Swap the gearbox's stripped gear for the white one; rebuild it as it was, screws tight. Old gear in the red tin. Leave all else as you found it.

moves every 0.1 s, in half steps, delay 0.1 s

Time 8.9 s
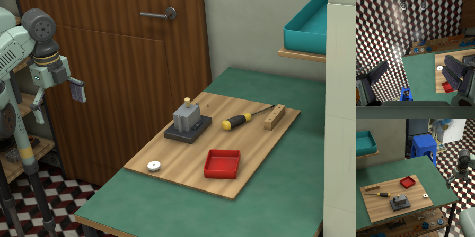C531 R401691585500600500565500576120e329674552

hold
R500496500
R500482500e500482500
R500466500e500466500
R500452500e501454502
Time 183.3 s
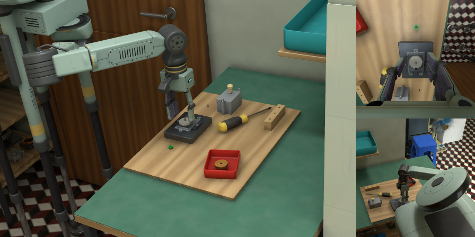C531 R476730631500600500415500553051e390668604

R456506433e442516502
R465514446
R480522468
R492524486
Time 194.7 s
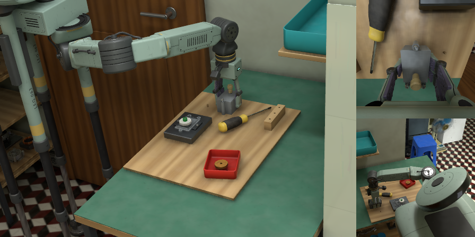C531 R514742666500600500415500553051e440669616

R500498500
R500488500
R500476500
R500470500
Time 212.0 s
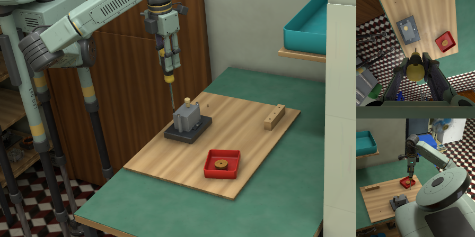C531 R473679620500600500570500429031e392656608

R503498517500398500500e504494503
R503498519500396500500e508504498
R503498519500398500500e507498501
R505500518500396500500e509502500
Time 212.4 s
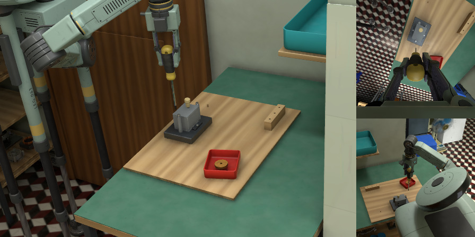C531 R473679623500600500600500495031e393657608

R504500516500398500500e505496502
R504500516500400500500e511504499
R503500514500404500500e507498501
R502508512500424500500e505506497
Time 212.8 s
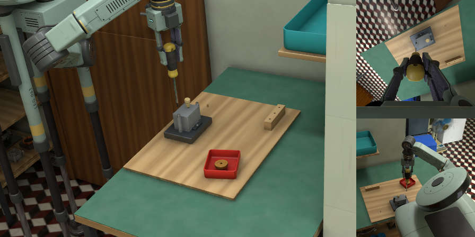C531 R474679627500600500578500563031e395657608

R500514509500448500500e506512494
R501522506500472500500e501514493
R501524502500486500500e492504498
R500518500500494500500e493500499
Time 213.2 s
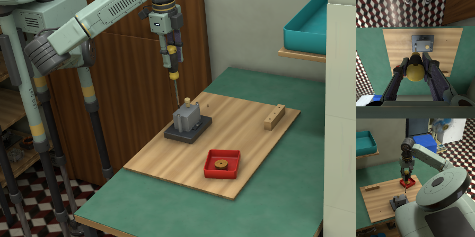C531 R475682629500600500552500585031e395659607

hold
hold
hold
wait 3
R497506502
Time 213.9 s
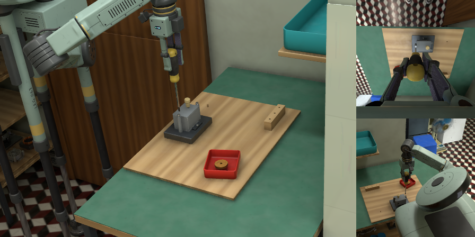C531 R475684628500600500551500586031e394659607

R495512503
R496514500
R497510499
R500508500
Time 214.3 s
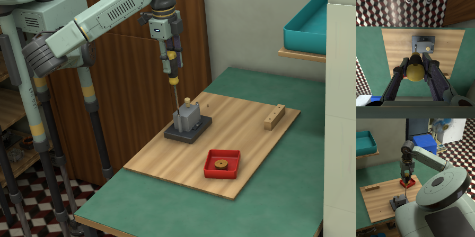C531 R474686629500600500551500586031e393660607

R501506502500508500500
R501506502500550500500
R501504502500594500500e478456522
R501506502500616500500
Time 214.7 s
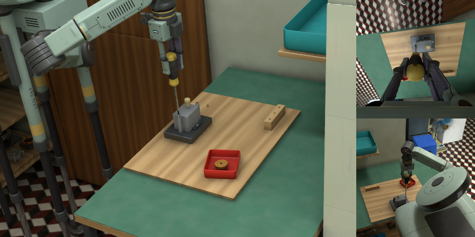C531 R474687629500600500569500572031e393659607

R503508501500624500500e484464520
R503508501500624500500e497494504
R503510501500622500500e502502499
R504510500500624500500e500500500
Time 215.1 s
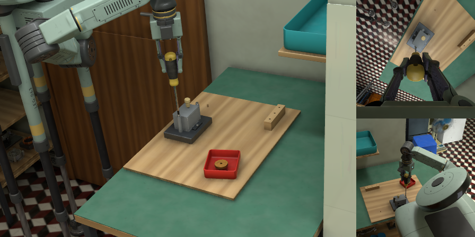C531 R474687629500600500600500493031e390652611

R504508500500622500500e502502499
R503506498500622500500e504510495
R503506498500622500500e501504497
R503506496500624500500e497500499
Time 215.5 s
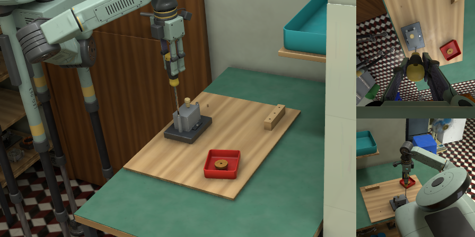C531 R475688629500600500558500419031e390652611

R503506496500622500500e497502499
R501506497499624498500e497504499
R502506495500624500500e498506497
R502506495500624500500e496504497
